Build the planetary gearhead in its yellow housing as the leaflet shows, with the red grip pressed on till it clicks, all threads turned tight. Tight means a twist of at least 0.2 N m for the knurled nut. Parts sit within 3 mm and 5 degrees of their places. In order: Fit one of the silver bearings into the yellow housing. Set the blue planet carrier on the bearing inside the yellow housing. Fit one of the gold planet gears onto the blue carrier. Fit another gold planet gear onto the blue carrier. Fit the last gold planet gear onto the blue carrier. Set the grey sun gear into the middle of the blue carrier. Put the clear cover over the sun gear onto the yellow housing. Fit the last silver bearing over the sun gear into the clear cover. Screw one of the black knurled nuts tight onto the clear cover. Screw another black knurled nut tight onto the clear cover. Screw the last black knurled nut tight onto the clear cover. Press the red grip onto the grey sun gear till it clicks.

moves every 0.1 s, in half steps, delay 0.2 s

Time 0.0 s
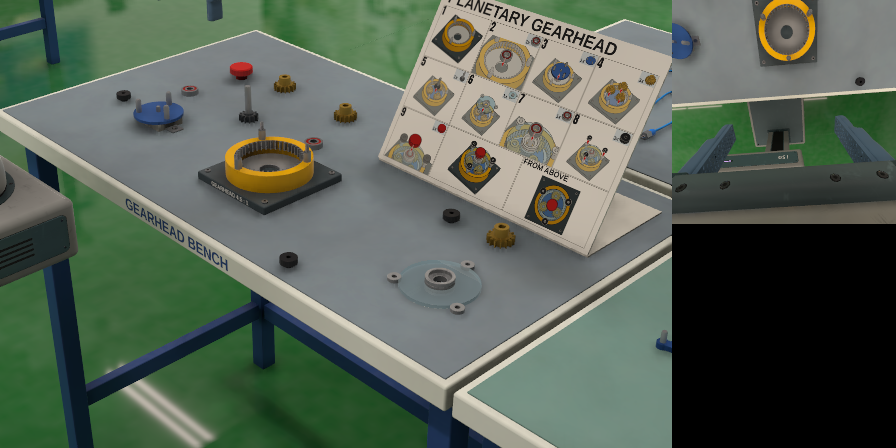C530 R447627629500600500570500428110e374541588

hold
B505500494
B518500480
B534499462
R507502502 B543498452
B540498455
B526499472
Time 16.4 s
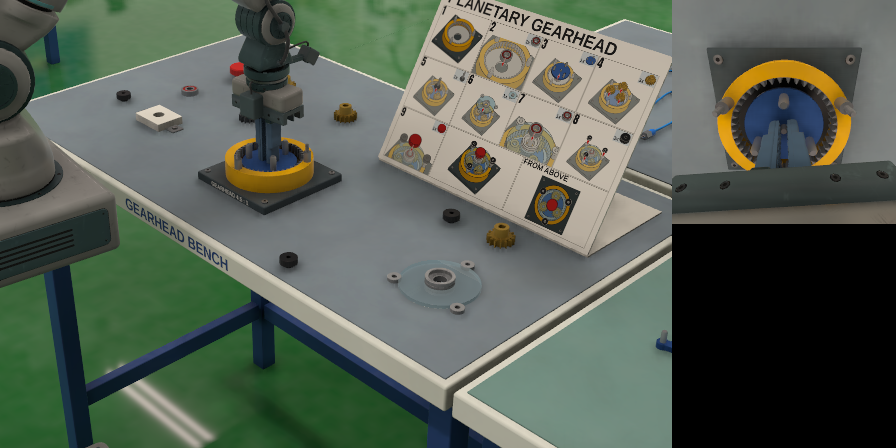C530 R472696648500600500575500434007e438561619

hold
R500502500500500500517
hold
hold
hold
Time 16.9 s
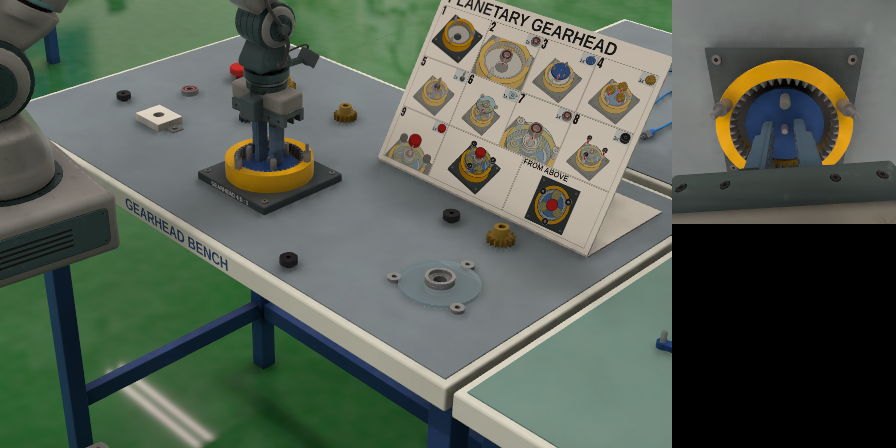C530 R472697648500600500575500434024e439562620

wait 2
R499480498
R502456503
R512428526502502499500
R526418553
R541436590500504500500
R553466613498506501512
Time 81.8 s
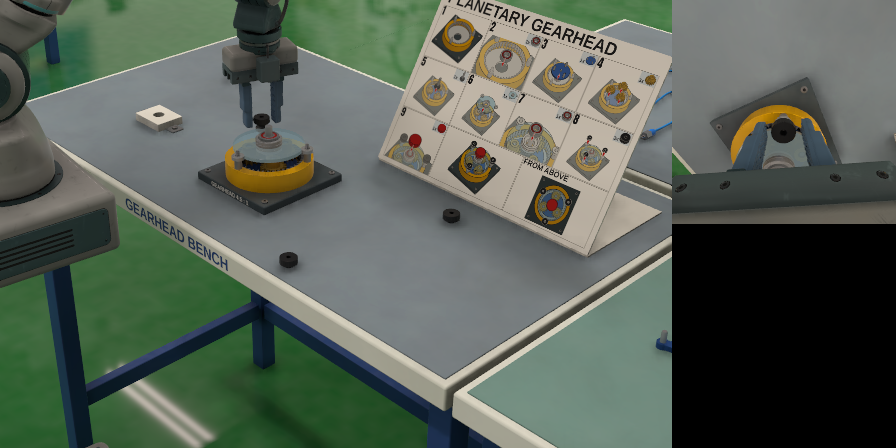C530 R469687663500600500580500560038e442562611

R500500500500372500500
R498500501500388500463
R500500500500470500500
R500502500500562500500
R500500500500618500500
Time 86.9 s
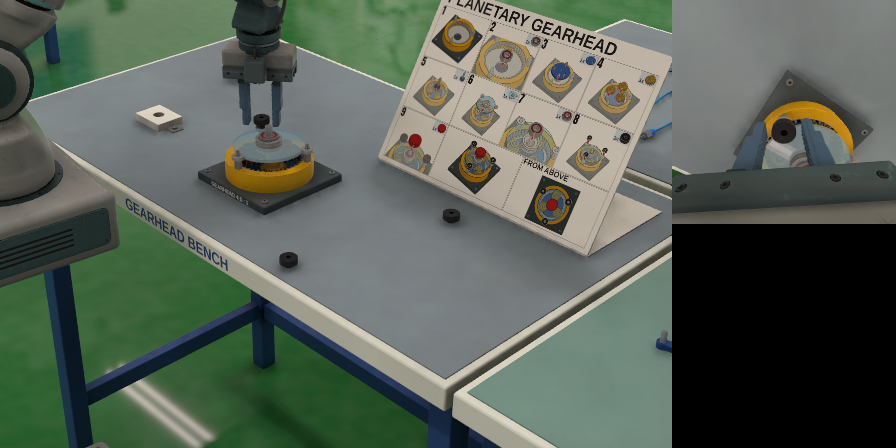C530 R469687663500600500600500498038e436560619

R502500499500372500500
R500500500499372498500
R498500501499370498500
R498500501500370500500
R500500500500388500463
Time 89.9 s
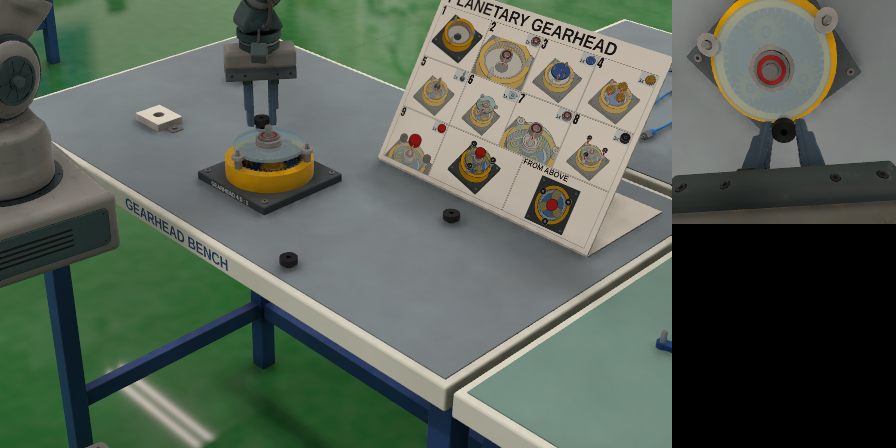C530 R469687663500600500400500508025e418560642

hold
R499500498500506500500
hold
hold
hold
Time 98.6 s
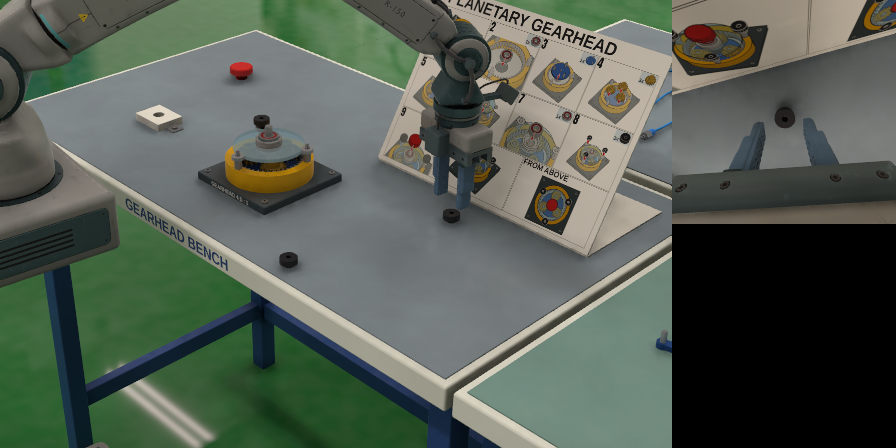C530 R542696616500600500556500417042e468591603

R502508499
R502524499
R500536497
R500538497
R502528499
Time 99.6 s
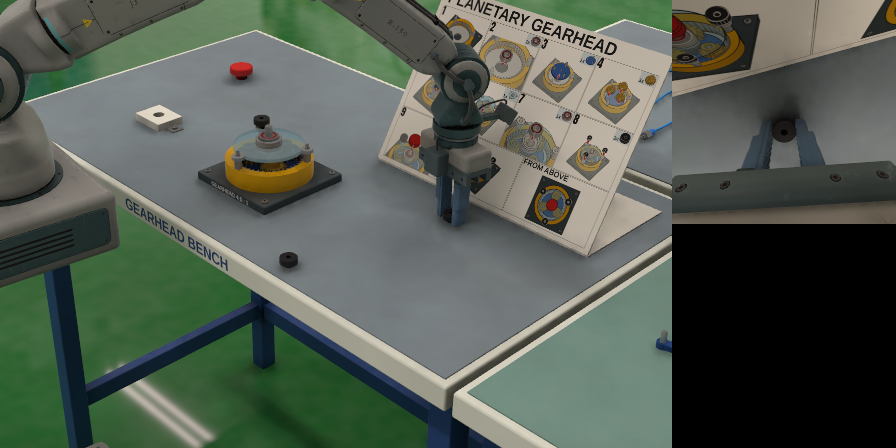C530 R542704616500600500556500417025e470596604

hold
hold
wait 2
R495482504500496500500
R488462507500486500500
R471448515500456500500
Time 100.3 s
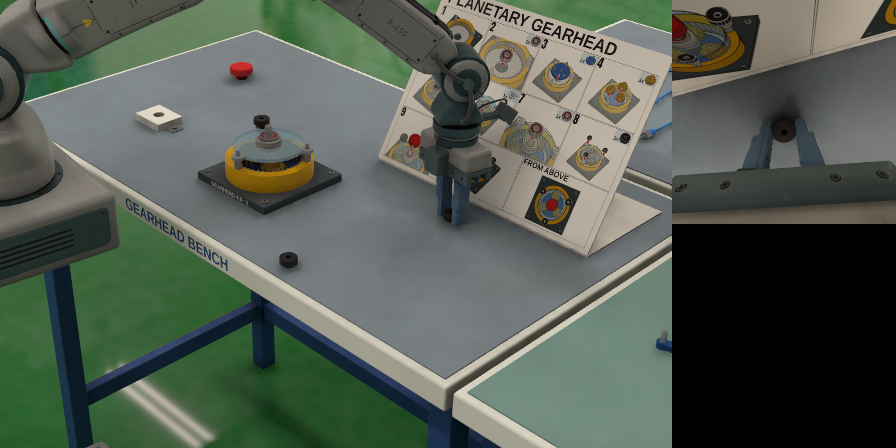C530 R542703616500600500556500417025e470595604

R453450521500422500500
R437452530500398500500e464436472
R428454534500388500500
R421456538500386500500
R415458540500384500500
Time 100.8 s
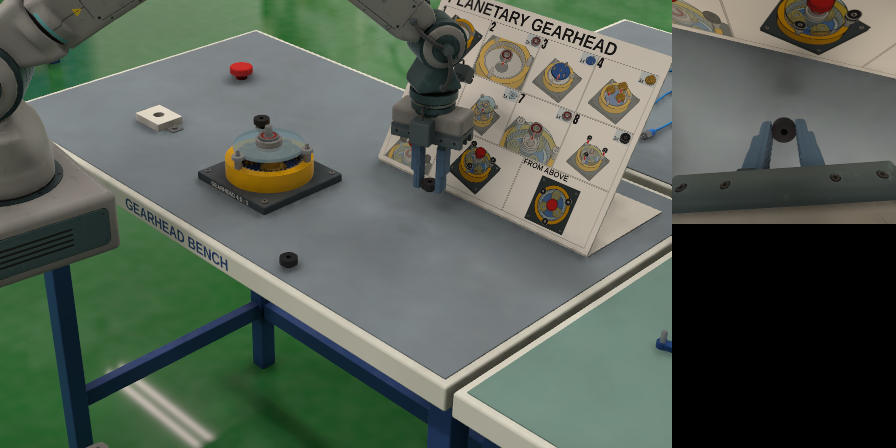C530 R532692621500600500591500460025e464584601

R410460543500384500500
R407464546498386501500
R408470545498386501500
R411476542500386500500
R419482539500386500500
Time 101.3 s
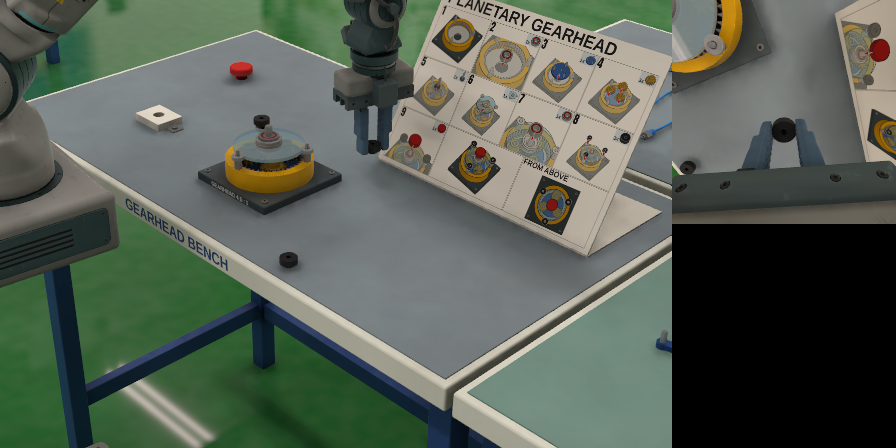C530 R510682632500600500584500555025e453570596

R424488535500388500500
R436498531500394500500
R448506524500408500500
R466520515500440500500
R478528511500470500500
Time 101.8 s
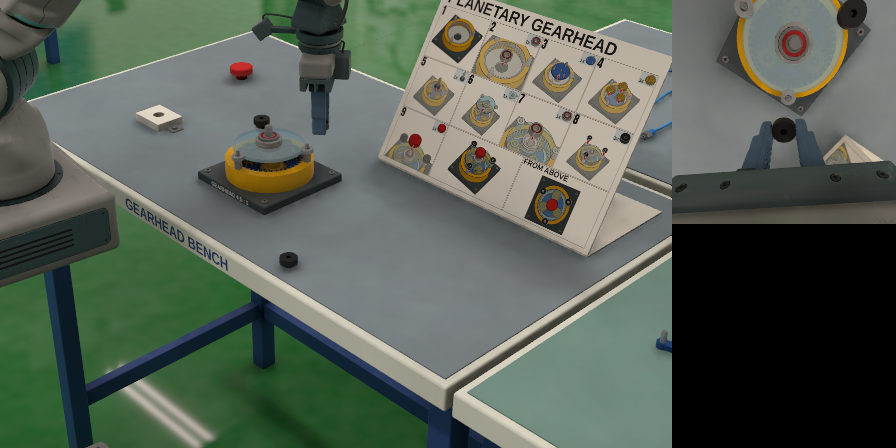C530 R492679641501600500503500600025e446563592

R489522506
hold
R500500500500500500500
hold
hold
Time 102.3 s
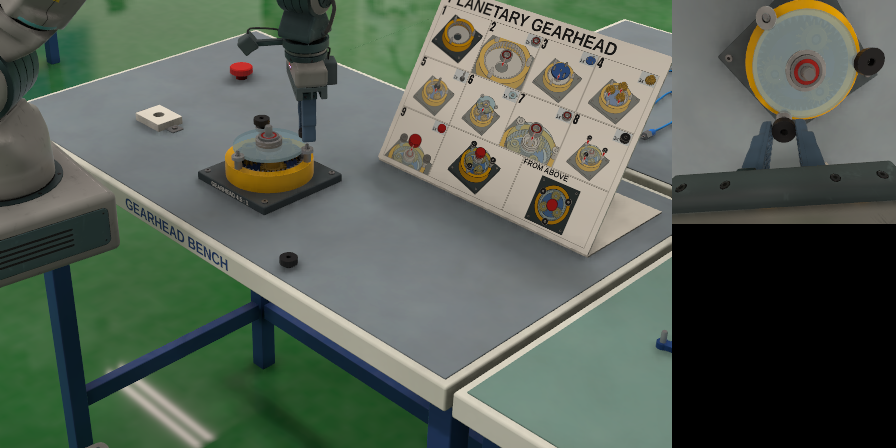C530 R488683643501600500483500599025e448565592

hold
R500508500
R500516500
R500520500
R500516500
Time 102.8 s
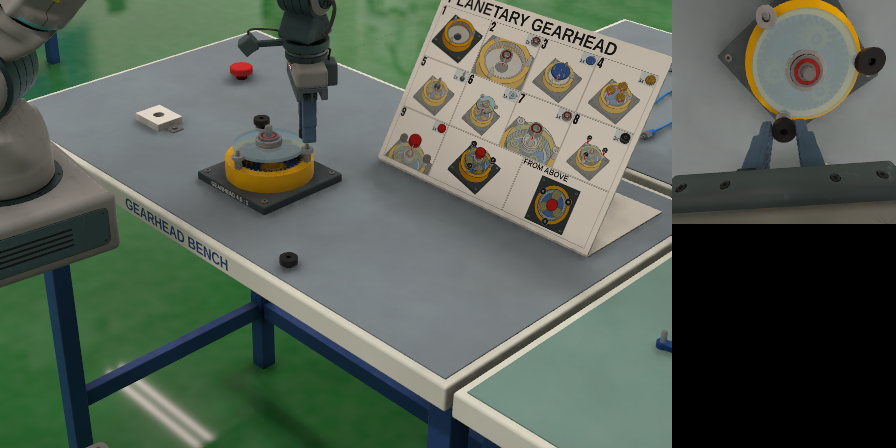C530 R488684643500600500483500598025e448565592

hold
R500504500
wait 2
R500504500500548500500
R500504500501594502500
R500504500501622502500
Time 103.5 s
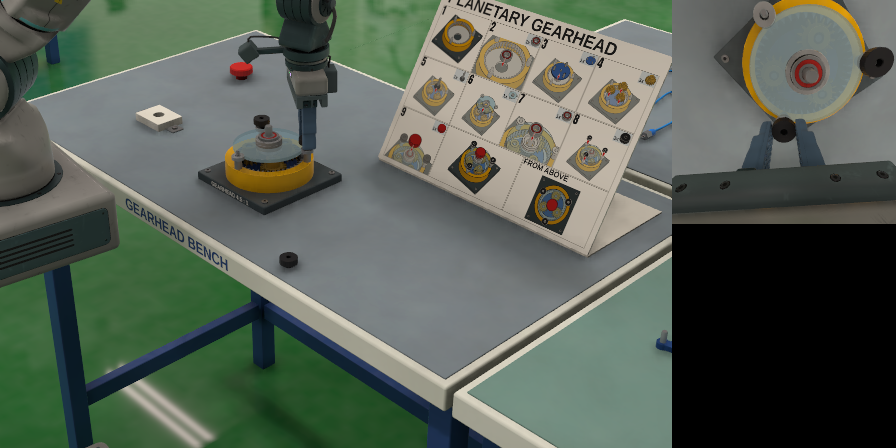C530 R488686643500600500483500598025e449566593

R500504500501624502500
R500504500501626502500
R500504500501626502500
R500504500501626502500
R500504500500626500500
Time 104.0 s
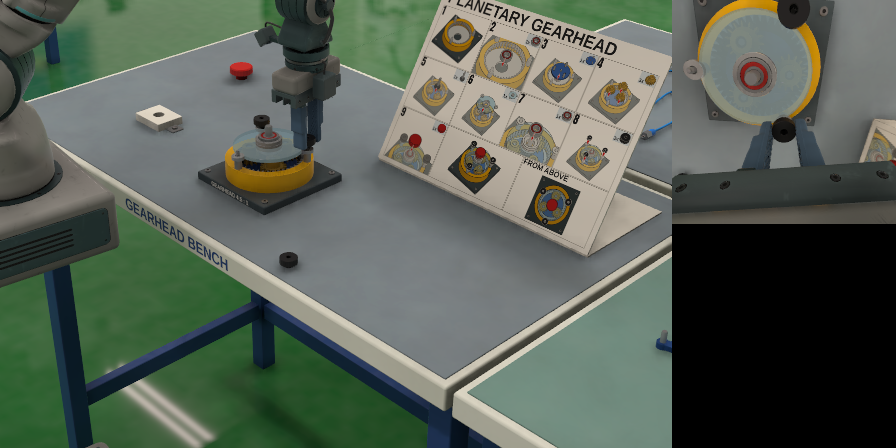C530 R488686643500600500569500573025e445563602

R500504500500626500500
R500504500501626502500
R500504500501626502500
R500504500501626502500
R501504502501626502500
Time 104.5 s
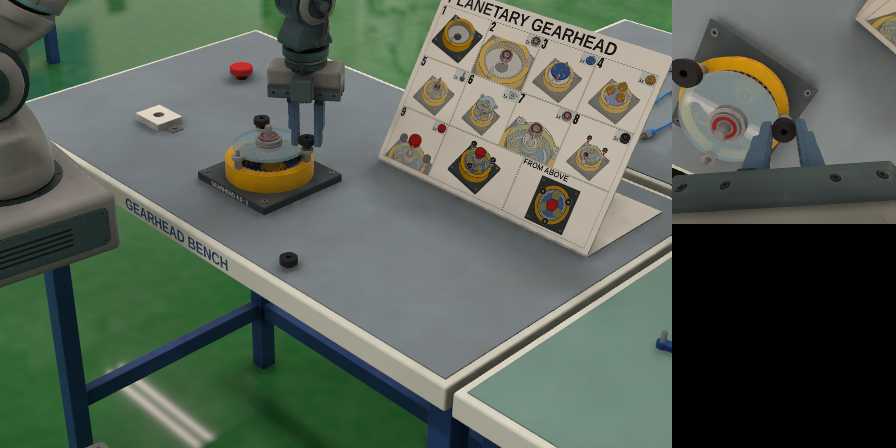C530 R488686643500600500597500475025e440561612

R501504502503626500500
R501504502503626500500
R501504502503626500500
R501504502501626502500
R501504502503626500500e486506531
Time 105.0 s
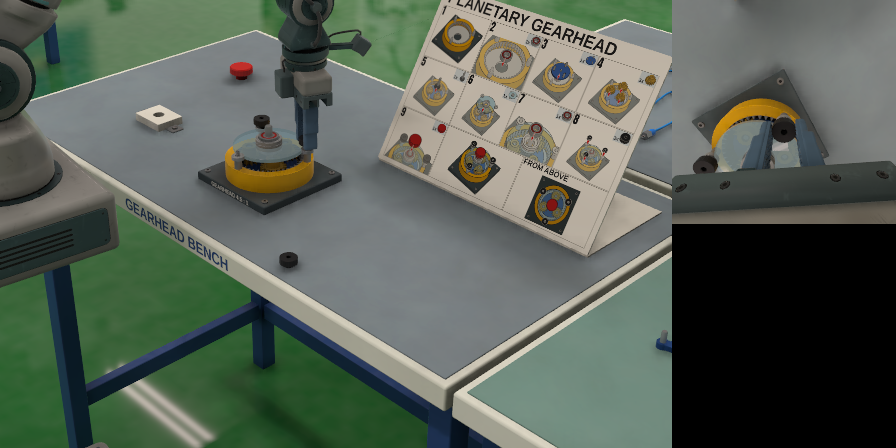C530 R488686643500600500514500401025e435560623

R501504502502626499500
R501504502502626499500
R501504502503624500500
R503504500503624500500
R503504500502626499500
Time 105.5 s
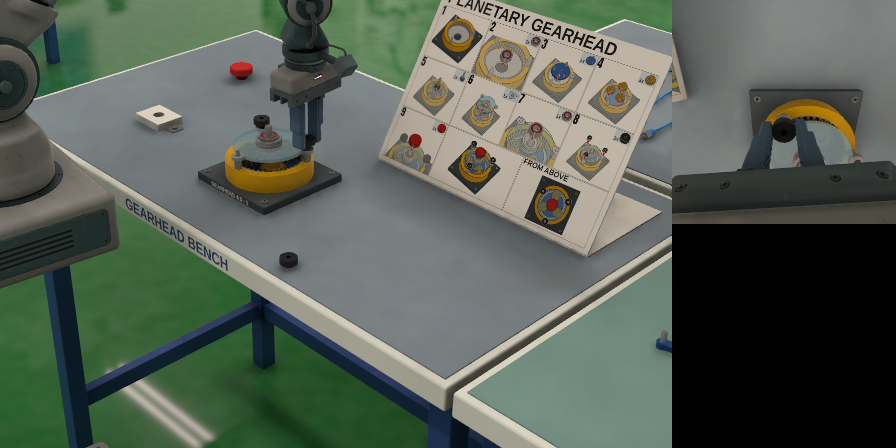C530 R488686643500600499420500441025e431562632

R502504499502626499500
R502504499502626499500
R502504499500618500500
R500502500500578500500
R500502500500534500500
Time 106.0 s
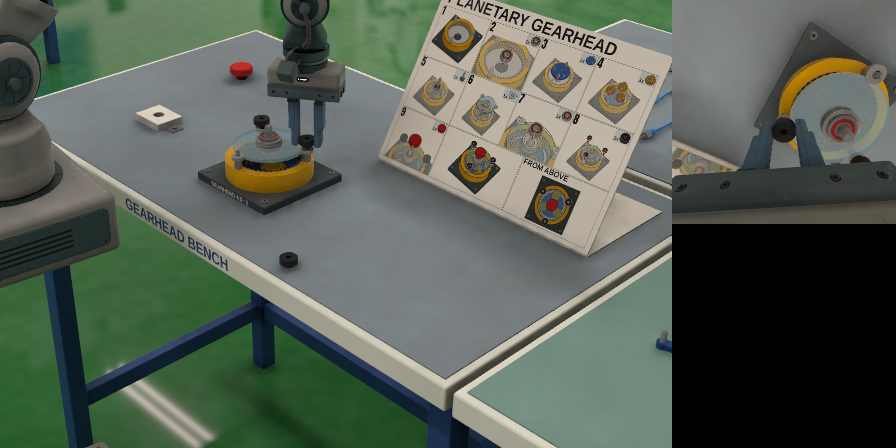C530 R488686643500600500409500541025e426565642

hold
hold
R500502500500452500513
R500504500500402500500
R499502498499372498500
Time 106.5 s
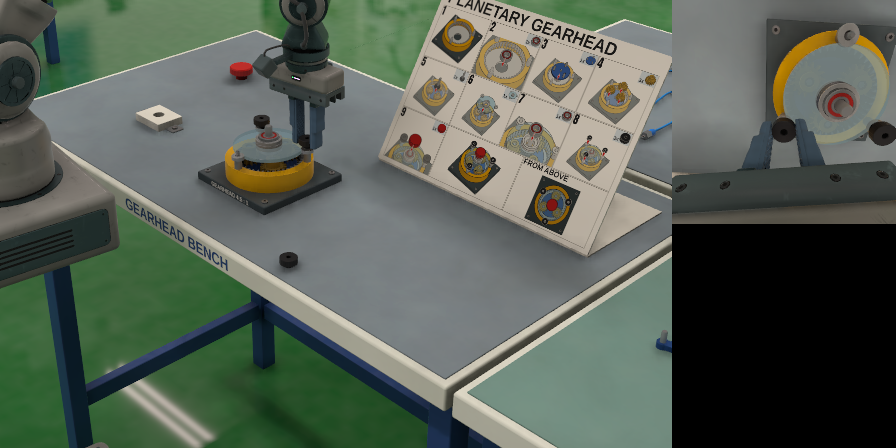C530 R488686643500600500421500562025e426566644

R499500498499370498500
R500498500500370500500
R503500500500372500500
R502500499500372500500
R498500501500370500500
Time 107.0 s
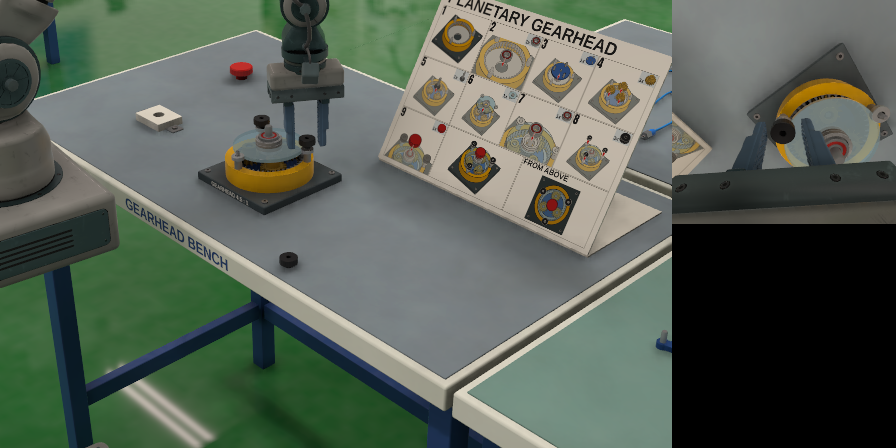C530 R488687643500600500405500469038e430562635

R500500500500370500500
R500500500500372500500
R500498500499372498500
R500498500499370498500
R500500500499370498500
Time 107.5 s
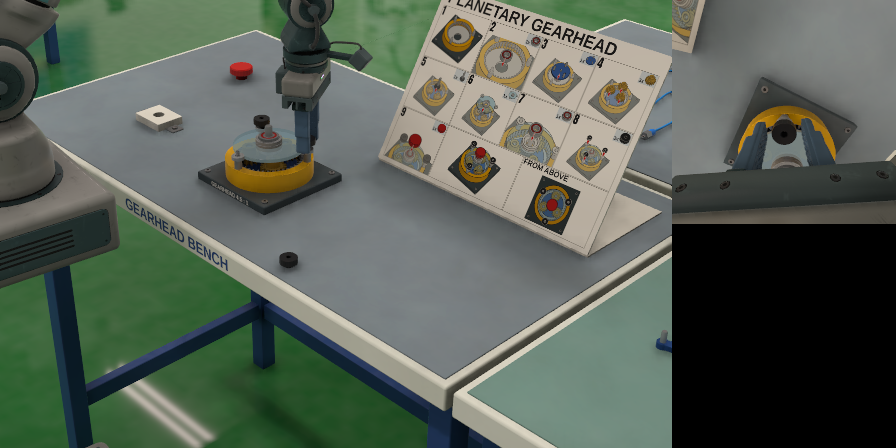C530 R488687643500600500486500401038e435561624

R502502499498372501500
R500500500498372501500
R500500500500372500500
R499500498500370500500
R499500498499370498500
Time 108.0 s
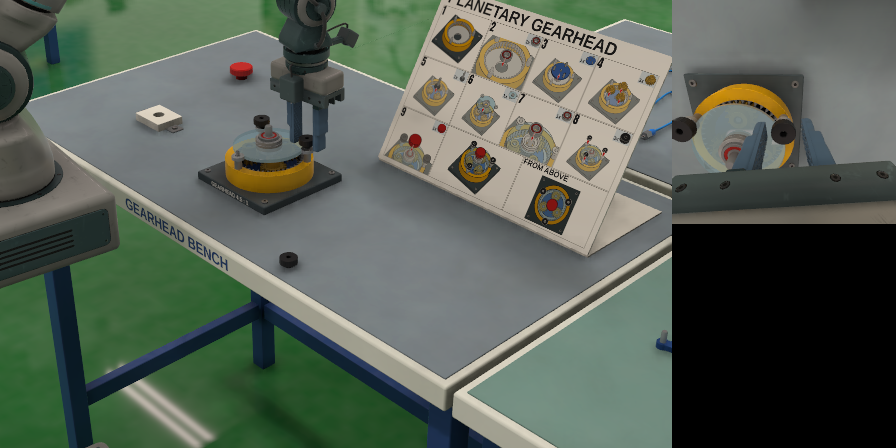C530 R488687643500600500583500444038e439561615

R500500500499372498500
R498500501500372500500
R500500500500372500500
R502500499500370500500
R500500500500370500500e526518452
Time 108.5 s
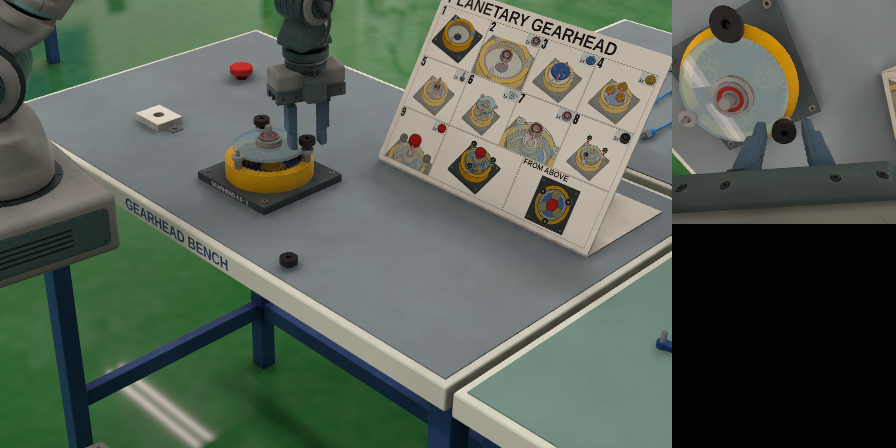C530 R488687643500600500587500550038e444562605

R500500500500388500462
R500500500500470500500
R498502501500562500500
R498502501500618500500
R498502501500630500500
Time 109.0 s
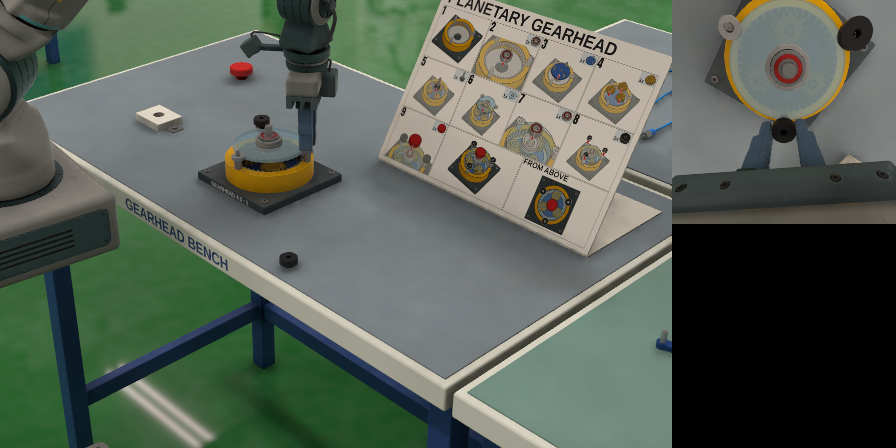C530 R488687643500600500516500599025e448566596

R498502501500632500500
R498502501500632500500
R500502500501630502500
R500502500503630500500
R501502502502630499500
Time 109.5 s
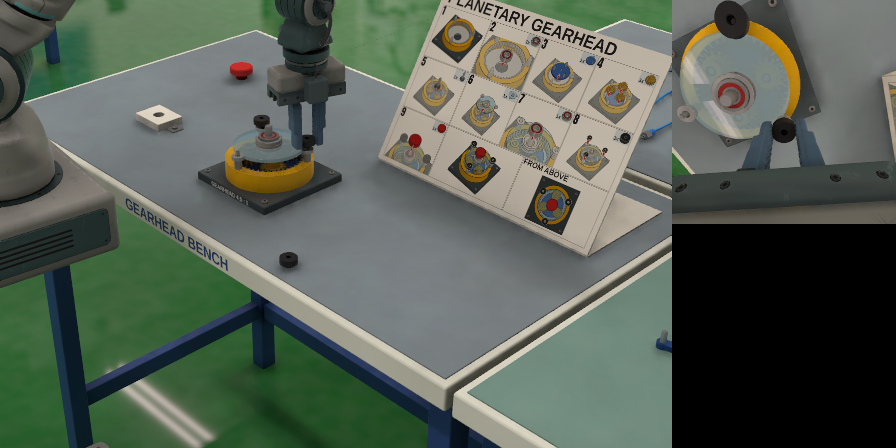C530 R488687643500600500597500523025e442562608

R501500502501630502500
R501500502501630502500
R501502502500630500500
R501502502500630500500
R501502502503630500500
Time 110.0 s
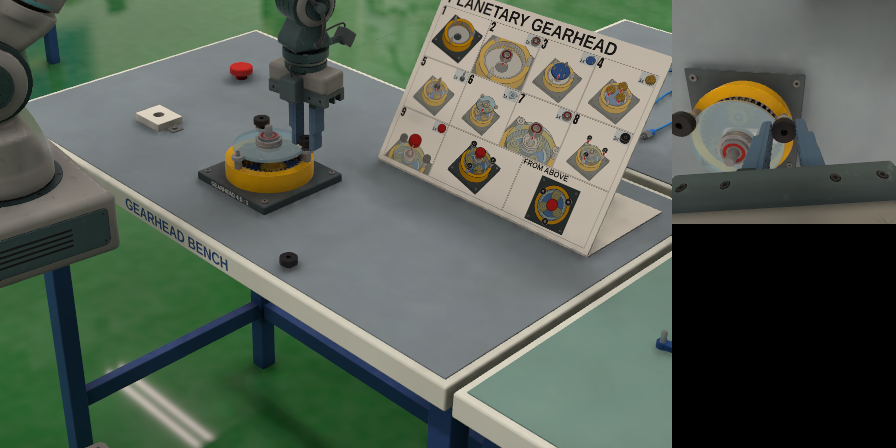C530 R488687643500600500571500430025e438561616

R501500502503630500500
R503500500502630499500
R503500500502630499500
R502500499502630499500
R502502499502628499500
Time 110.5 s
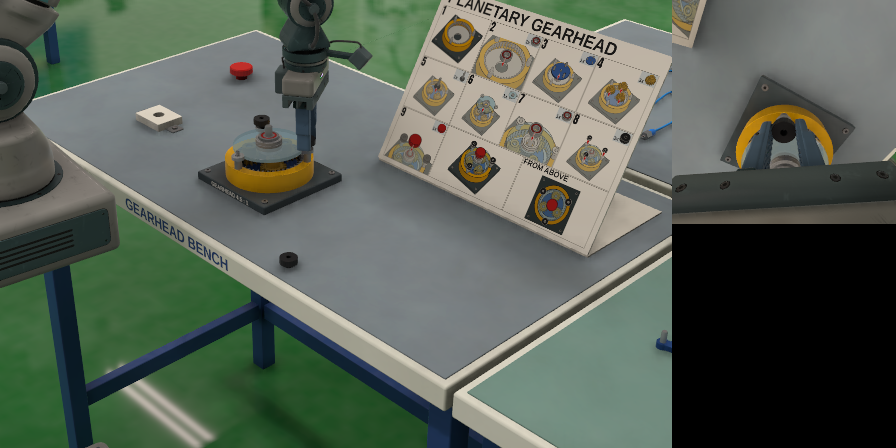C530 R488687643500600499458499409025e433561628

R502502499502628499500
R502502499502630499500
R502502499502630499500
R500502500502630499500
R499500498502620499500
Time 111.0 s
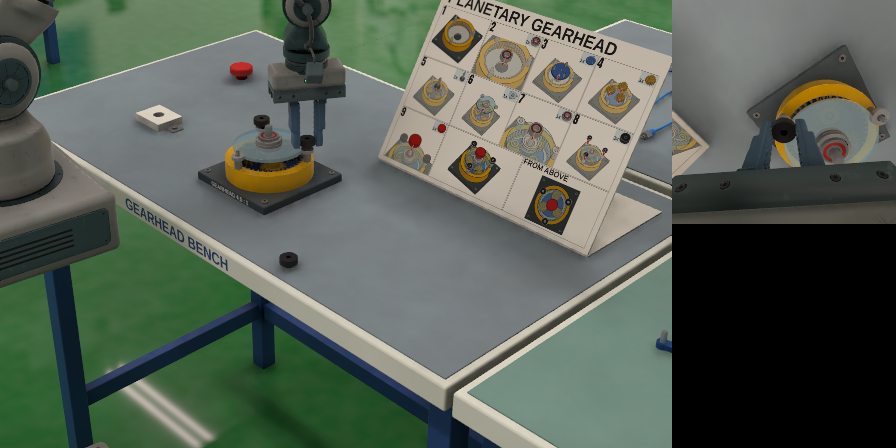C530 R488687644499600500401499487025e429563637

R499500498500580500500
hold
R499500498499506498500
hold
hold
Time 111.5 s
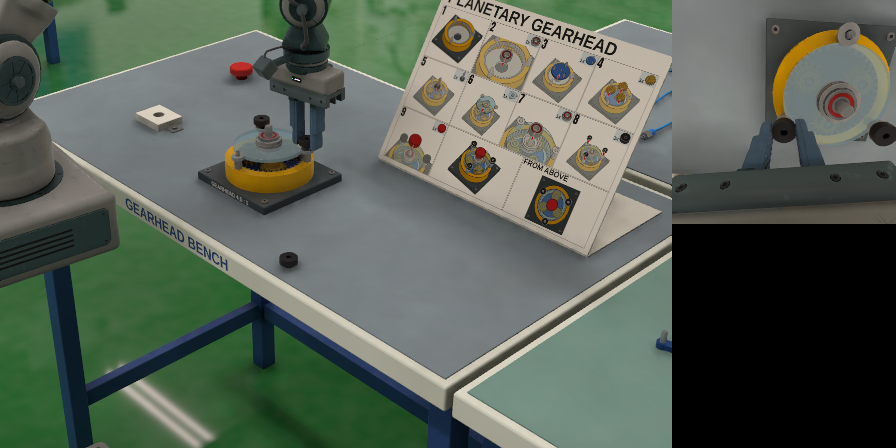C530 R488687643500600500422500562025e426566644

hold
R499500498499450498513
R499500498499400498500
R502500499499372498500
R503500500500370500500
R501500502500370500500
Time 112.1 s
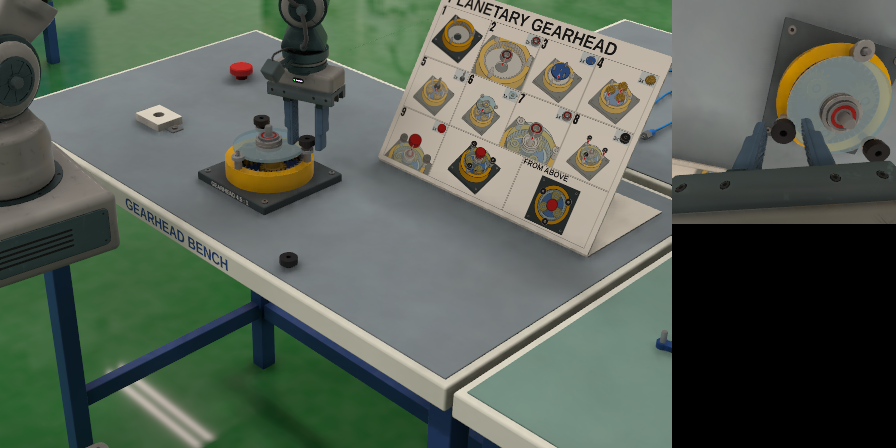C530 R488687643500600500406500535038e427565641

R500500500499370498500
R499500498499370498500
R500498500498370501500
R500500500498372501500
R500500500500372500500
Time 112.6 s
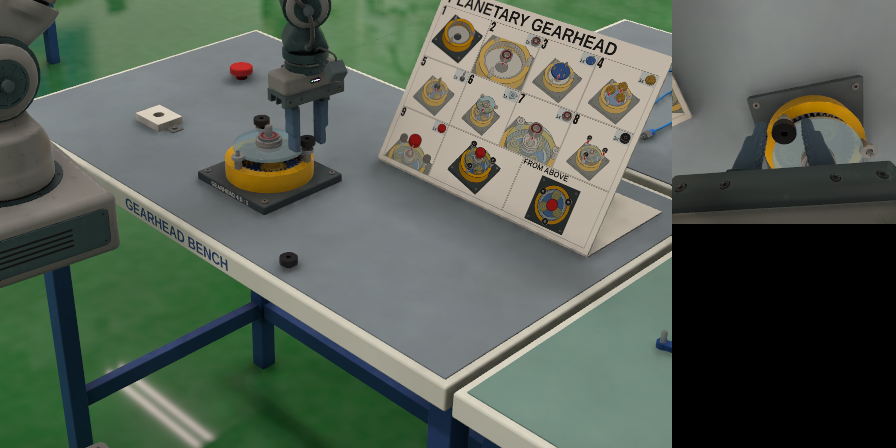C530 R488687643501600500428500431038e432562631

R500500500500372500500e522496453
R500498500500370500500
R500500500499370498500
R500500500499372498500
R500500500500372500500
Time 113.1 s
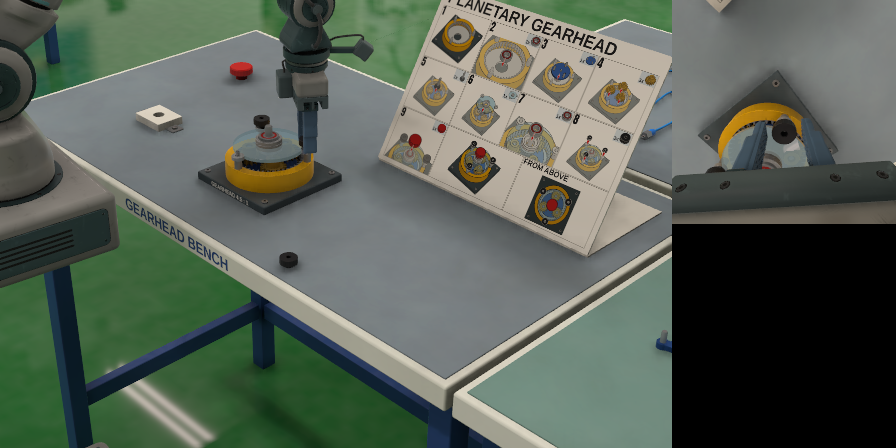C530 R488687643500600500530500405038e437561620

R502500499500372500500
R499500498500370500500
R497500500499370498500
R500500500499372498500
R500502500500372500500
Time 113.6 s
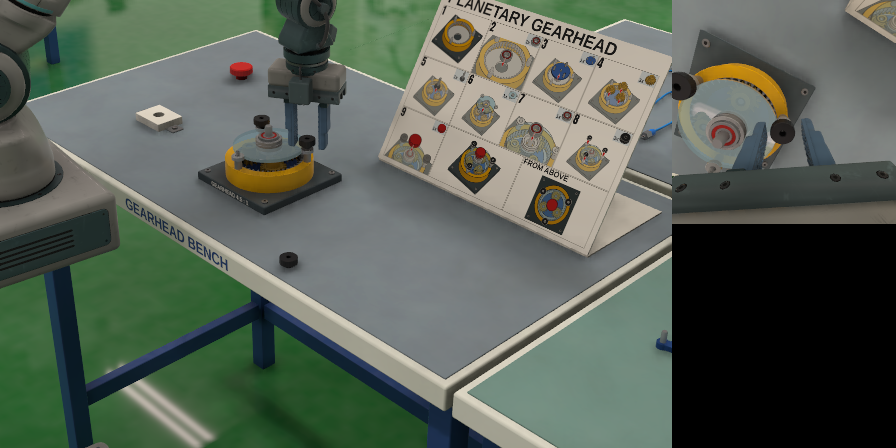C530 R488687643500600500600500497038e442562608

R500500500500372500500
R500500500499370498500
R500500500499370498500
R500500500500388500463
R500500500500470500500
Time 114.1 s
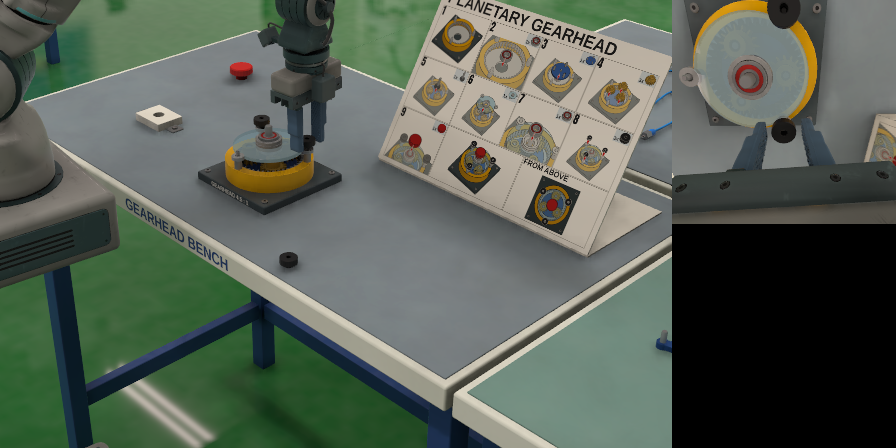C530 R488687643500600500557500582038e446564600

R500500500500562500500
R500500500500618500500
R500500500501630502500
R500500500501630502500
R500500500500630500500
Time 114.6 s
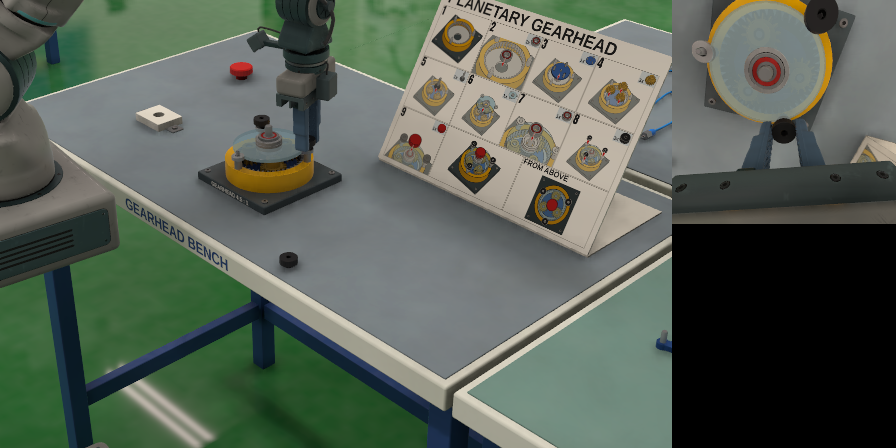C530 R488687643500600500553500585025e446564600

R500500500500630500500
R500500500501630502500
R500500500501630502500
R501500502500630500500
R501500502500628500500
